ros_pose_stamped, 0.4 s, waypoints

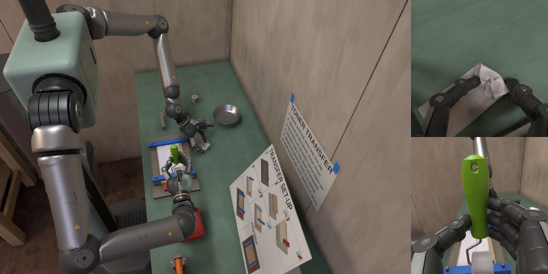R 349 -148 232, 2 100 5, 100 -2 2, 15, tips 0 -18 144, 23 16 146, 0 16 146, -23 16 145. L 496 91 18, 52 -25 -82, -47 -88 -3, 35, tips 0 47 144, 23 -103 129, 0 -6 147, -23 -103 129. Base. Camera 343 -834 1108, 11 66 -74, 98 -20 -2
right_pose: {position: {x: 0.3489, y: -0.1478, z: 0.2320}, orientation: {x: -0.487, y: -0.488, z: -0.522, w: 0.502}}
right_gripper: {position: 0.0153}
right_thumb: {thumb_x: 0.0000, thumb_y: -0.0175, thumb_z: 0.1441}
right_index: {index_x: 0.0230, index_y: 0.0165, index_z: 0.1457}
right_middle: {middle_x: 0.0000, middle_y: 0.0155, middle_z: 0.1457}
right_ring: {ring_x: -0.0230, ring_y: 0.0162, ring_z: 0.1454}
left_pose: {position: {x: 0.4959, y: 0.0908, z: 0.0181}, orientation: {x: 0.923, y: -0.235, z: 0.298, w: 0.057}}
left_gripper: {position: 0.0353}
left_thumb: {thumb_x: 0.0000, thumb_y: 0.0468, thumb_z: 0.1445}
left_index: {index_x: 0.0230, index_y: -0.1027, index_z: 0.1289}
left_middle: {middle_x: 0.0000, middle_y: -0.0062, middle_z: 0.1471}
left_ring: {ring_x: -0.0230, ring_y: -0.1029, ring_z: 0.1288}
base: {forward: 0.0000, left: 0.0000, turn_left: 0.000}

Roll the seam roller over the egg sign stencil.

right_pose: {position: {x: 0.3493, y: -0.1478, z: 0.2320}, orientation: {x: -0.487, y: -0.488, z: -0.522, w: 0.502}}
right_gripper: {position: 0.0008}
right_thumb: {thumb_x: 0.0000, thumb_y: 0.0089, thumb_z: 0.1312}
right_index: {index_x: 0.0230, index_y: -0.0001, index_z: 0.1392}
right_middle: {middle_x: 0.0000, middle_y: 0.0033, middle_z: 0.1415}
right_ring: {ring_x: -0.0230, ring_y: -0.0008, ring_z: 0.1376}
left_pose: {position: {x: 0.4961, y: 0.0928, z: 0.0148}, orientation: {x: 0.923, y: -0.237, z: 0.298, w: 0.050}}
left_gripper: {position: 0.0000}
left_thumb: {thumb_x: 0.0000, thumb_y: 0.0197, thumb_z: 0.1405}
left_index: {index_x: 0.0230, index_y: -0.0976, index_z: 0.1334}
left_middle: {middle_x: 0.0000, middle_y: 0.0265, middle_z: 0.1259}
left_ring: {ring_x: -0.0230, ring_y: -0.0974, ring_z: 0.1333}
base: {forward: 0.0001, left: 0.0000, turn_left: 0.000}
